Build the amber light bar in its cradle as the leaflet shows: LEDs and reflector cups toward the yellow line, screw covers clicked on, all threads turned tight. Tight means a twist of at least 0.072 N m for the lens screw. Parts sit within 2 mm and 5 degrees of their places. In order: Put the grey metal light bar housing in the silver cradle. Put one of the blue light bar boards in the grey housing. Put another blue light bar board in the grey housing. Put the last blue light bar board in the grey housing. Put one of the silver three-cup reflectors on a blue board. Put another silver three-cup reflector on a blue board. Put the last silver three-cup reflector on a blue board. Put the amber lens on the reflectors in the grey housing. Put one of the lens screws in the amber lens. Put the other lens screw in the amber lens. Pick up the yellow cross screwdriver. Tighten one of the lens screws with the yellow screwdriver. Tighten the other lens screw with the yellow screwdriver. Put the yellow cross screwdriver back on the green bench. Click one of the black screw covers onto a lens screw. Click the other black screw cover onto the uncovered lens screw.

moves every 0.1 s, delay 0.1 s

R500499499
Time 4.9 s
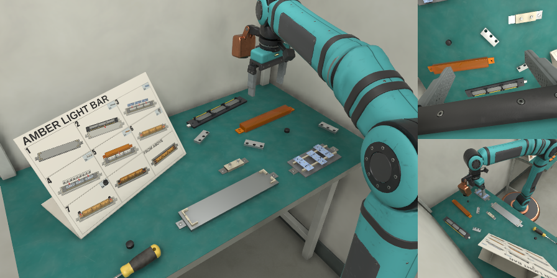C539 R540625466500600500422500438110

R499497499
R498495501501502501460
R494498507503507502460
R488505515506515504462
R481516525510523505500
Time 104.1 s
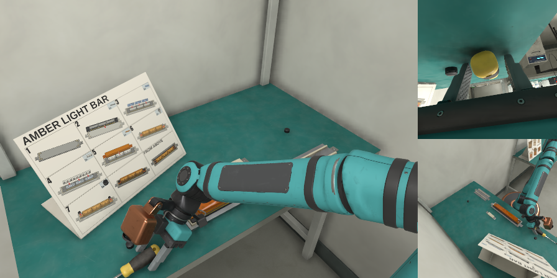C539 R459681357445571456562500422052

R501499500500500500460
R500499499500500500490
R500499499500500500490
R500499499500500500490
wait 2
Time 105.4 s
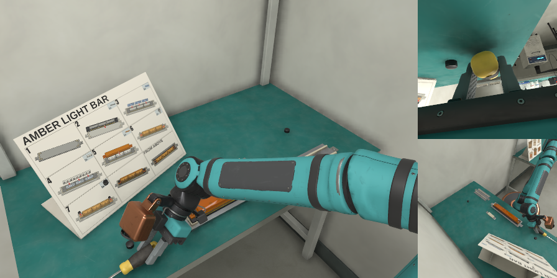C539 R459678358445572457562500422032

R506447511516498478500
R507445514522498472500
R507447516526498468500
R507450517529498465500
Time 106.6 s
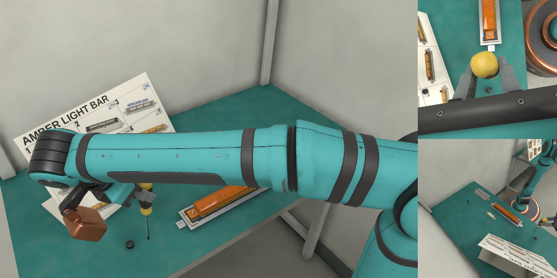C539 R463637372545580540567500425032

R502514502515500481500
R502515501
R502513500503500496500
R502510500
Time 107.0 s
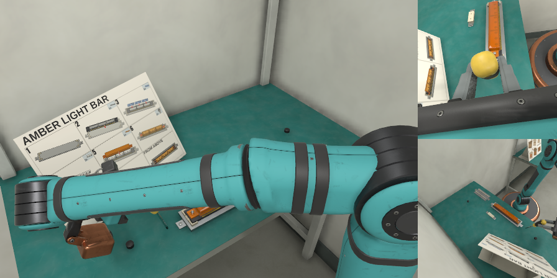C539 R464641374562555556567500425032

R502507499
hold
R501501499
hold
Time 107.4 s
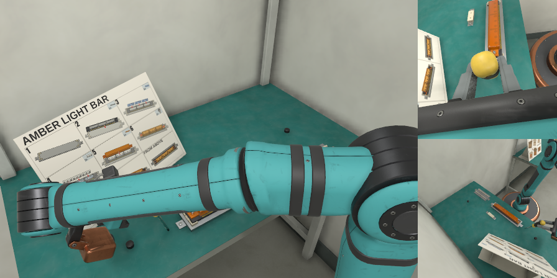C539 R464643374563554557567500426032

hold
R500501499498500501507
R498502497498500502500
R494504493496500504500
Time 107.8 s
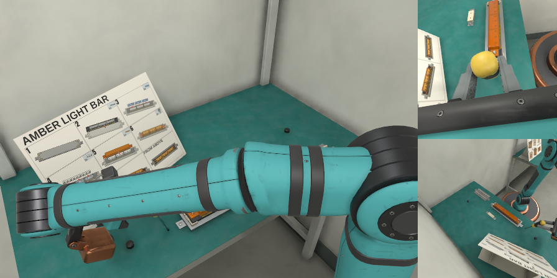C539 R463644373563554556567500426033

R490507490494500506507
R487509488491500510500
R486510487488501514500
R488510488485501517500
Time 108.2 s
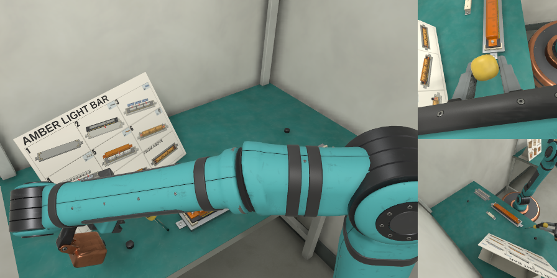C539 R459646370558562553567500426033

R492508491484500518500
R495505494485500517500
R498503496487500515507
R499501498491500511500
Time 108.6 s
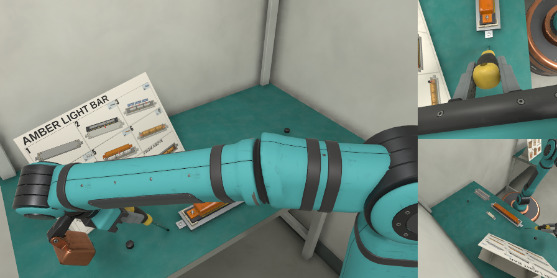C539 R456649367545580540567500425032

R500500499494500507500
R500500499496500504500
R501499500
hold
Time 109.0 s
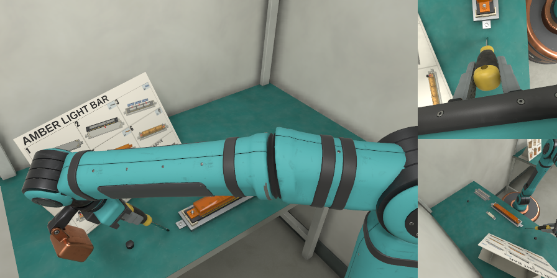C539 R456649367538586534567500425032

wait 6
R502499500
hold
hold
R502494500500500500490
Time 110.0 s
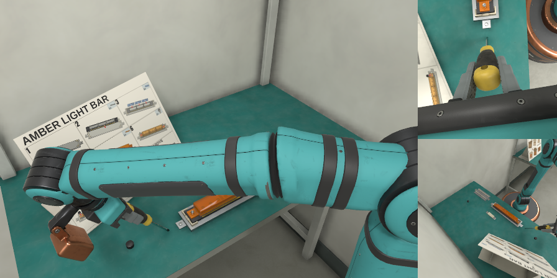C539 R456649367538586533567500425031

R503488500
R505476502499500501500
R509465505498500503500
R518458512495500507500
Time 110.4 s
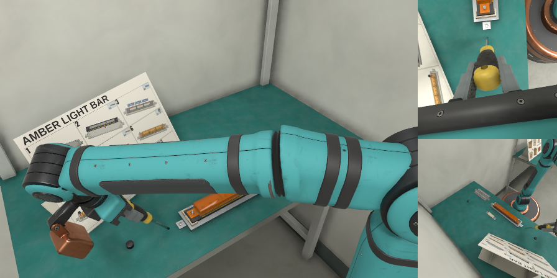C539 R456647367538587533567500425031

R528458520492500511500
R539464527488500514500
R544472532487500516500
R547483533486500516500
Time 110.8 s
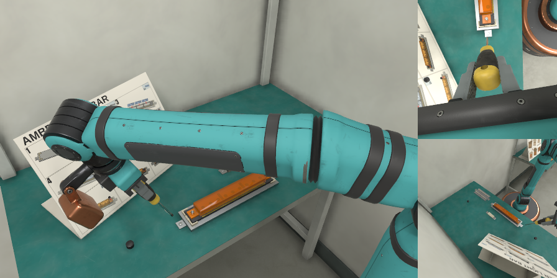C539 R464633373528593525567500425031

R547491533487500516500
R543500530488500515500
R537506526490500513500
R526511518493500509500
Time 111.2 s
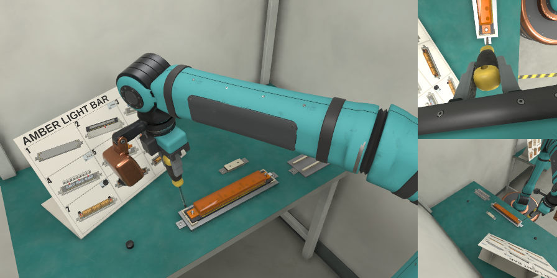C539 R479629385509599508567500425031

R515511511496500506500
R507508504
hold
hold
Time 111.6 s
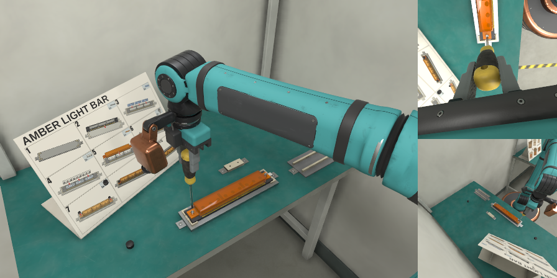C539 R486633390500600501567500425031

hold
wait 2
R500499499499500500500
hold
hold
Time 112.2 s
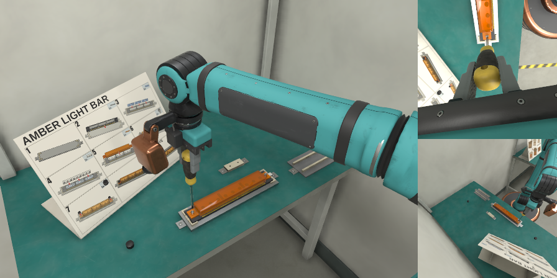C539 R486633390500600501567500425031

hold
R501500499
R500501500
R500504500
R500506500
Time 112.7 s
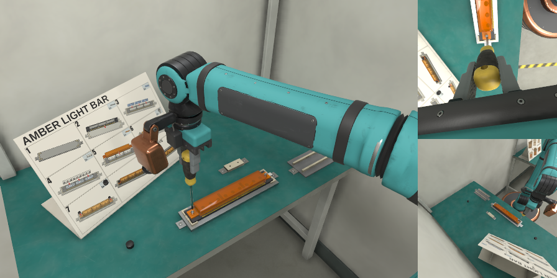C539 R486633390500600500567500425031

R501507499
R501506499
R501504499
R501502500
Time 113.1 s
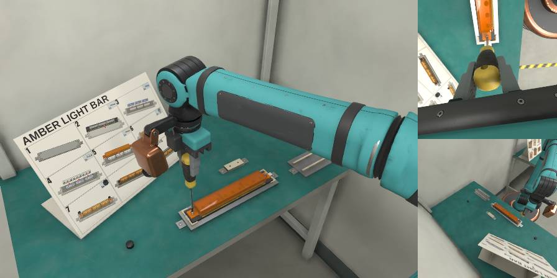C539 R486636390500600500567500425031

R501501499
hold
hold
R500500500500521500500
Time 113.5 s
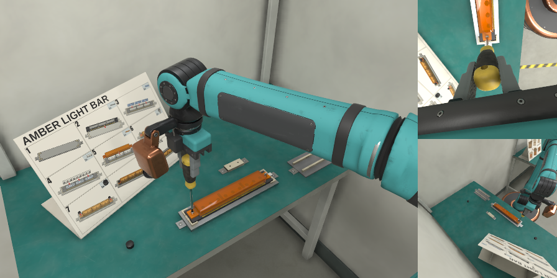C539 R486637390500600500567500425031

R500500500500542500500
R500500500500560500500
R500500500500563500500
R500500500500564500500
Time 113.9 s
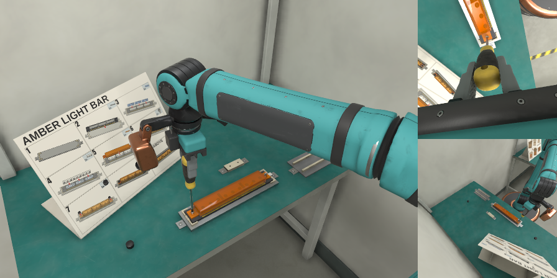C539 R486637390500600500534500406031

R500500501500563500500
R501500500500564500500
R501500500500564500500
R501500500500564500500
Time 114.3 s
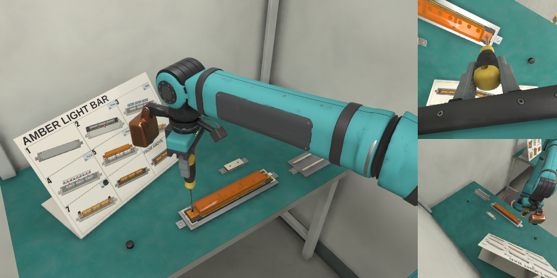C539 R486637390500600500459500409031

R501500500500563500500
R501500500500563500500
R501500500500563500500
R501500500500564500500
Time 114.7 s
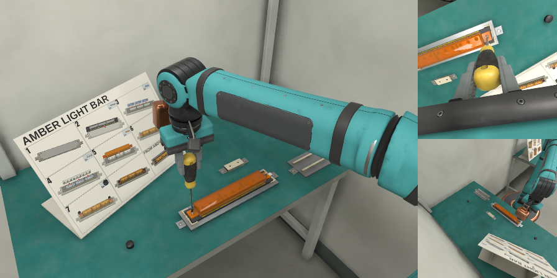C539 R486637391500600499407500462031

R501500500500564500500
R501500499501564500500
R501500499501563500500
R501500499501563500500
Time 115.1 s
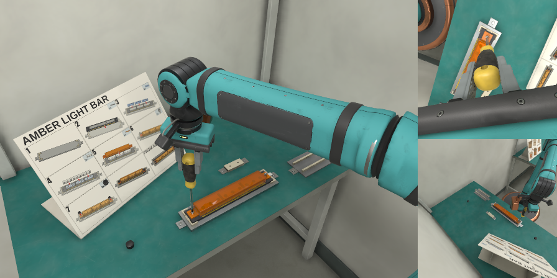C539 R486637391500600499407500537031

R501500499500563500500
R501500499500564500500
R501500499500564500500
R501500499501564500500
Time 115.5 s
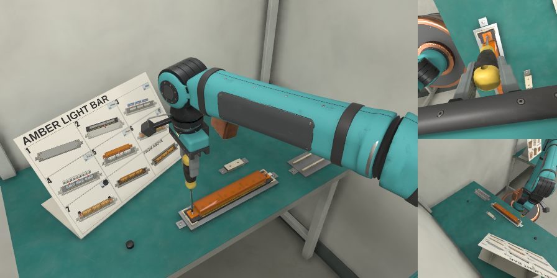C539 R486637391500600499458501591031

R501500499501560500500
R501500499501542500500
R501500499500522500500
hold
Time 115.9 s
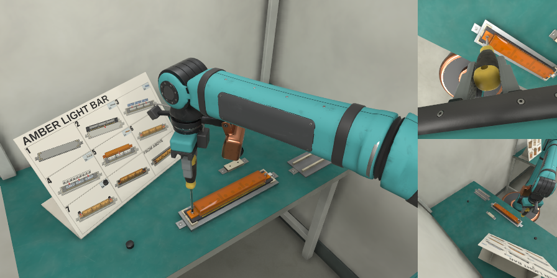C539 R486637390500600500527500596031

hold
hold
R501496500501496500500
R501493500501490500500
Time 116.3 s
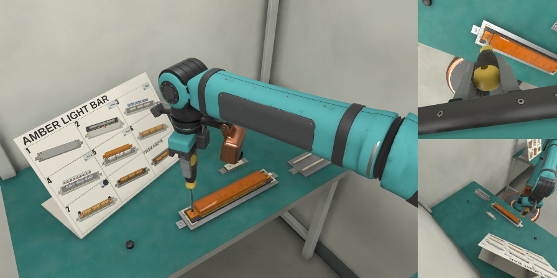C539 R487637390500600499533500594031

R501492500501472500500
R500494500501453500500
R500497500500439500500
R500498500500434500500
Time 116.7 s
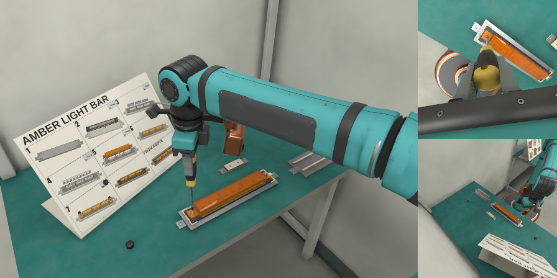C539 R487635390500600500506500600031

R500499500500433500500
R500499500500433500500
R500499500500433500500
R500499499500433501500
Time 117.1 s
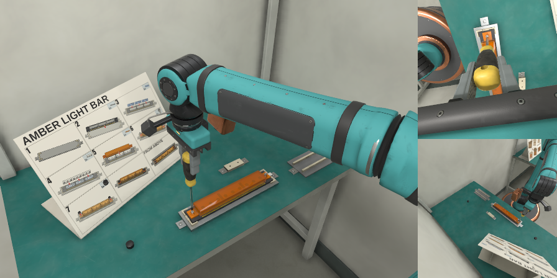C539 R486635391500600500433501574031

R500499499500433501500
R500499499500433501500
R500498499501433500500
R500498499500433500500
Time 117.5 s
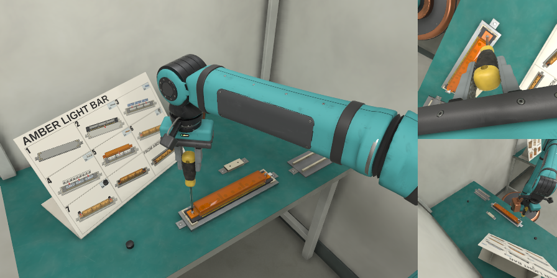C539 R486635391500600500400500503031

R500498498500433500500
R500499499500433500500
R500499499500433501500
R500499498500433501500
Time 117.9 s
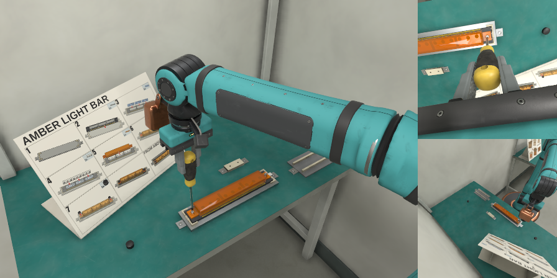C539 R486635391501600500422501438031

R501499498500433500500
R501499498500433500500
R501499499500433500500
R501498499500433500500
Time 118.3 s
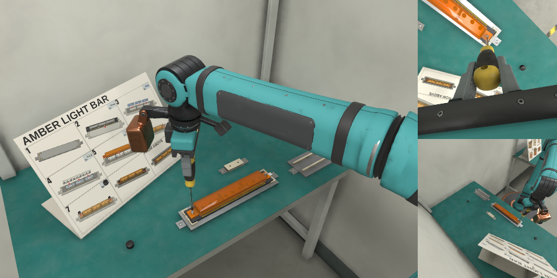C539 R486635390500600501501501400031

R501498499500433500500
R502498498500433499500
R502499499500433499500
R502499499500437499500
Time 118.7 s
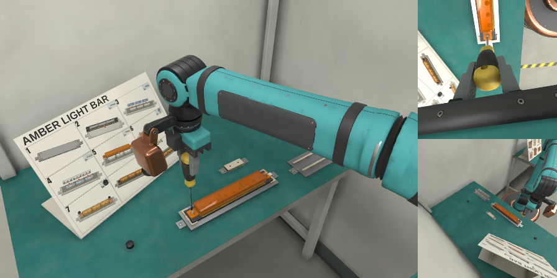C539 R486635390500600501573501431031

R501501499500455500500
R501503499
R501504499500493500500
R501504500
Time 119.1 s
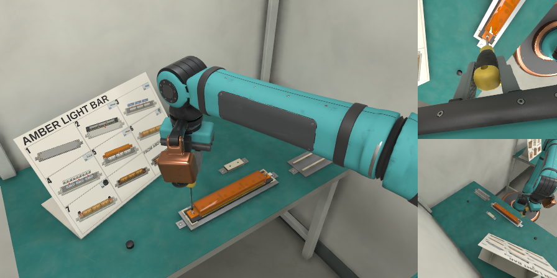C539 R486636390500600500599500483031

hold
hold
hold
R500501499500523500500
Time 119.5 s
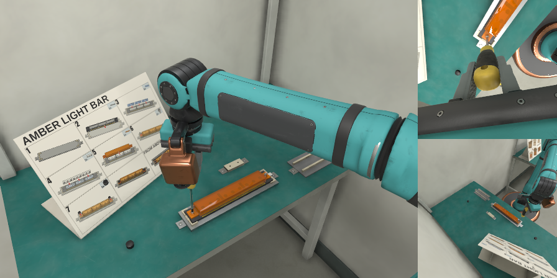C539 R486637390500600500599500485031

R500501499500545500500
R500500500500564500500
R500500500500567500500
R500500500500568500500
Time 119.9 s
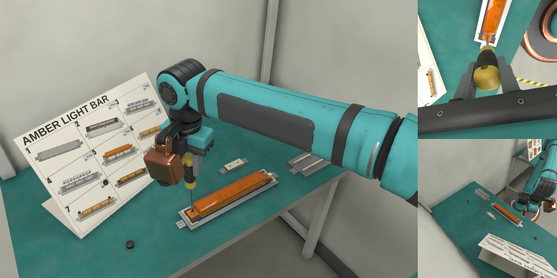C539 R486637390500600500584500446031

R500500500500568500500
R500500500500568500500
R501500500500568500500
R501500500500568500500
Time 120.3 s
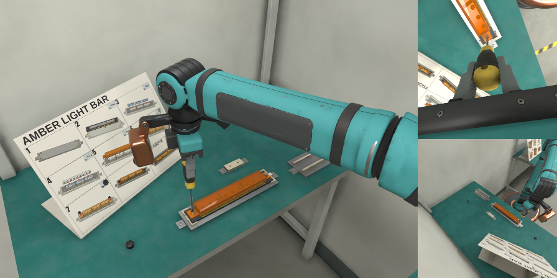C539 R486637390500600500519500402031

R501500500500568500500
R501500500500568500500
R501500500500568500500
R501500499500568500500
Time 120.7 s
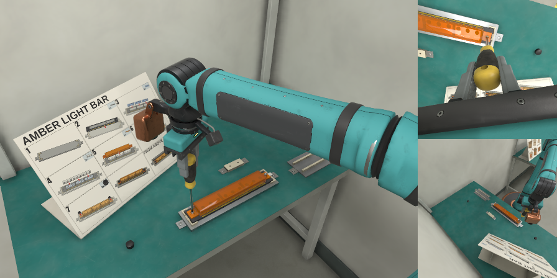C539 R486637391500600500441500419031

R501500499500568500500
R501500499500567500500
R501500499500567500500
R501500499500568500500
